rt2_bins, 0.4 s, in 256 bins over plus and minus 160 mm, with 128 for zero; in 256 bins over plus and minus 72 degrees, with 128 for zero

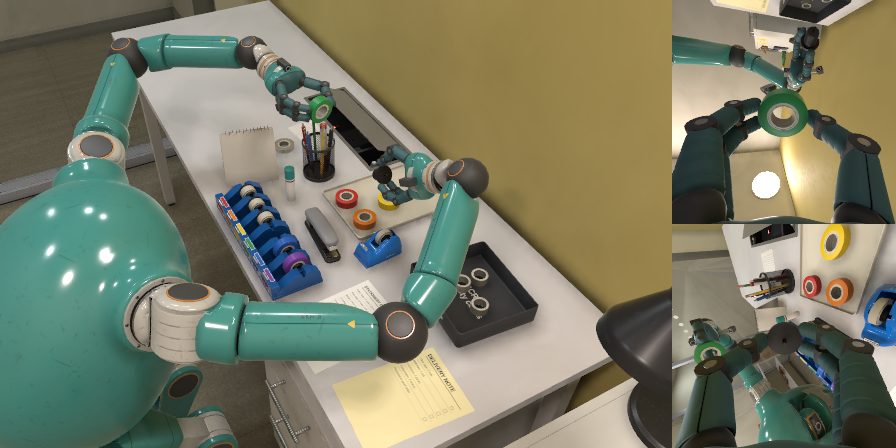R 597 -75 197, -9 86 -50, -6 -50 -86, 32, tips 0 -25 145, 12 24 146, -12 23 146. L 531 81 297, 12 -99 -11, 99 12 -2, 46, tips 0 32 145, 12 -32 146, -12 -31 147. Base. Camera -22 -874 985, 39 62 -68, 85 -53 0

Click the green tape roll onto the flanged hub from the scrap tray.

0 100 149 175 170 126 129 221 128 128 128 128 128 128 128 128 128 128 128 128 128 128 128 191 128 128 128 128 128 128 128 128 128 128 128 128
